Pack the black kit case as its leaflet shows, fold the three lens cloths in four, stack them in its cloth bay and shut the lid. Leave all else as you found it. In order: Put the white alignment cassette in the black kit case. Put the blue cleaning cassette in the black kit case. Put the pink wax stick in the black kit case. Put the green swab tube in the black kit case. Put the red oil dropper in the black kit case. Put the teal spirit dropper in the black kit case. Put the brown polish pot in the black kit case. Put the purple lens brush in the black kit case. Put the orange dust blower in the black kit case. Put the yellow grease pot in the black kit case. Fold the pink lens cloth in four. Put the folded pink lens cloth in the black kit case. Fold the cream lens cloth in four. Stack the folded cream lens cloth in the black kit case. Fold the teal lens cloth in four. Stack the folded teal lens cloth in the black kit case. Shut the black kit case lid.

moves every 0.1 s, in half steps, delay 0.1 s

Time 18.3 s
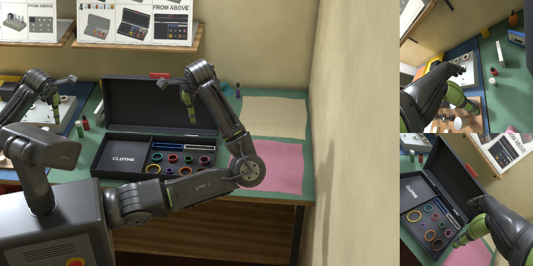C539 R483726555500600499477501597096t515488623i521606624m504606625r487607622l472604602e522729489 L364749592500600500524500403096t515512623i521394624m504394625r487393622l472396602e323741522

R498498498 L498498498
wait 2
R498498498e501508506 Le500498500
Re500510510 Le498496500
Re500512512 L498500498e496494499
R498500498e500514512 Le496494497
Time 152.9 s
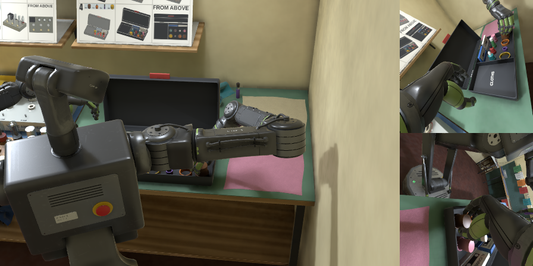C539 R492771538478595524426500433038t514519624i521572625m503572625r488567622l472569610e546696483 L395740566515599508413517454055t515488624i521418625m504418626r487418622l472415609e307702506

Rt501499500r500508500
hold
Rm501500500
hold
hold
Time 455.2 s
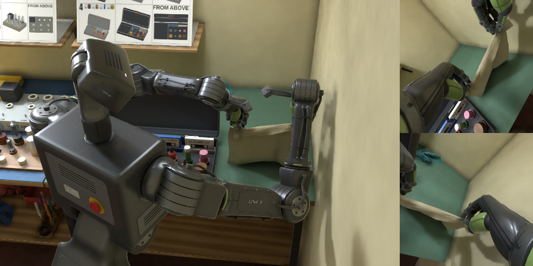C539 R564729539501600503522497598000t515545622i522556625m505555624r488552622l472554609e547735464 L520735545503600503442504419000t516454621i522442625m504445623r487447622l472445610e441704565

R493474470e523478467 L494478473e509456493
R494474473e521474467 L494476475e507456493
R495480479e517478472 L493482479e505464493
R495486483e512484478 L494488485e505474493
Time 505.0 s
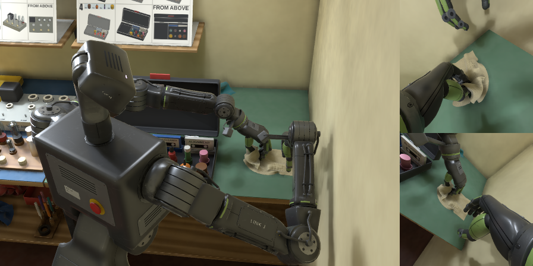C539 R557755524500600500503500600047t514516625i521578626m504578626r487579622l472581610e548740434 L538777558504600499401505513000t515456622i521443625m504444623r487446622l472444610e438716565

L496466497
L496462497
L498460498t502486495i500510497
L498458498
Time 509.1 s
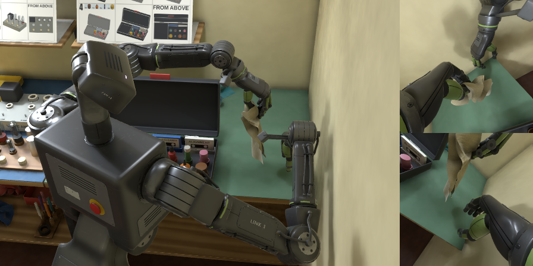C539 R556755524500600500503500600047t514516625i521578626m504578626r487579622l472581610e548740434 L534726551500600500401500513000t515456623i521443626m503445624r487449622l472447610e436687568

hold
hold
hold
hold
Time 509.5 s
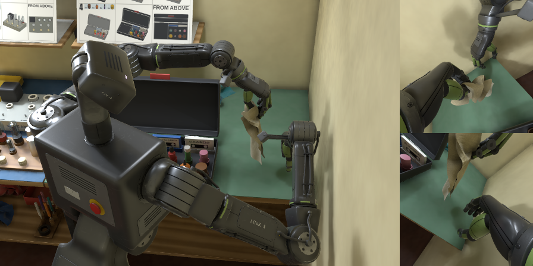C539 R556755524500600500503500600047t514516625i521578626m504578626r487579622l472581610e548740434 L534726551500600500401500513000t515456623i521443626m503445624r487449622l472447610e436687568

hold
hold
hold
hold
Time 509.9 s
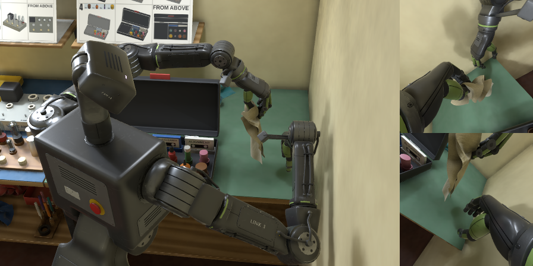C539 R556755524500600500503500600047t514516625i521578626m504578626r487579622l472581610e548740434 L534726551500600500401500513000t515456623i521443626m503445624r487449622l472447610e436687568

hold
L492494501
L488488500
L478480501
L469472501
L459462504
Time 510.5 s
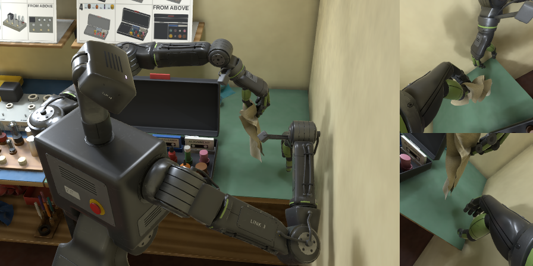C539 R557755524500600500503500600047t514516625i521578626m504578626r487579622l472581610e548740434 L532724551500600500401500513000t515456623i521443626m503445624r487449622l472447610e434686569

L453458503
L447458502
L441460503e452478519
L435468504e446482520
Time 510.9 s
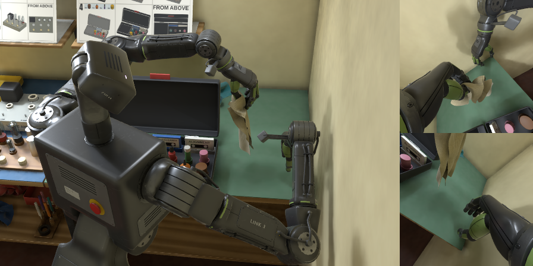C539 R556755524500600500503500600047t514516625i521578626m504578626r487579622l472581610e548740434 L523716552500600500401500513000t515456623i521443626m503445624r487449622l472447610e426682573

L428476507e442490521
L422486508e434498522
L418490507e428502521
L414496509e424506518
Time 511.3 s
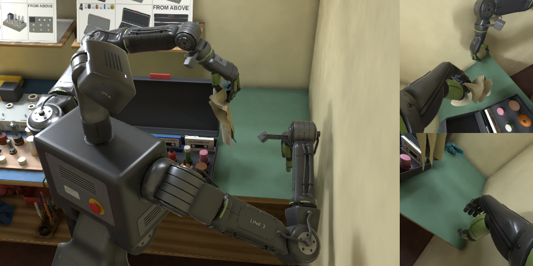C539 R556755524500600500503500600047t514516625i521578626m504578626r487579622l472581610e548739434 L508711553501600500401501513000t515456623i521443626m503445624r487449622l472447610e413680578

L414496509e423506514
L414496509e421508510
L414496509e420508506
L413496511
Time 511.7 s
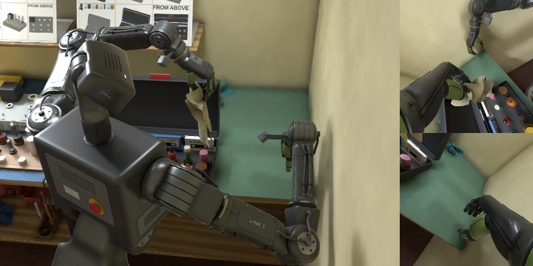C539 R556755524500600500503500600047t514516625i521578626m504578626r487579622l472581610e548740434 L490711555501600500401501513000t515456623i521443626m503445624r487449622l472447610e396681581

L412498508
L412498508
L414496509
L413498511
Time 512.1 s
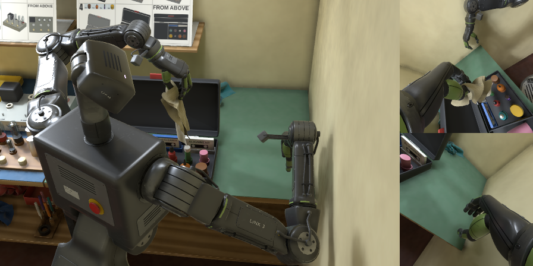C539 R556755524500600500503500600047t514516625i521578626m504578626r487579622l472581610e548740434 L472711557501600500401501513000t515456623i521443626m503445624r487449622l472447610e378684581

L413498511
L414498509
L414496509e419514465
L416496509e419510459
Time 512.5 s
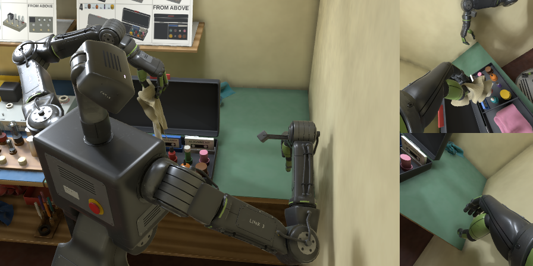C539 R556755524500600500503500600047t514516625i521578626m504578626r487579622l472581610e548740434 L453711559501600500401501513000t515456623i521443626m503445624r487449622l472447610e359688576

L418498507
L422500508
L426500508
L430500507
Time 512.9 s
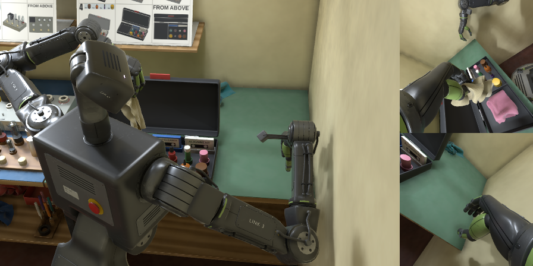C539 R556755524500600500503500600047t514516625i521578626m504578626r487579622l472581610e548740434 L436711561501600500401501513000t515456623i521443626m503445624r487449622l472447610e343691566

L430500507
L430502507
L432502507
L434502508
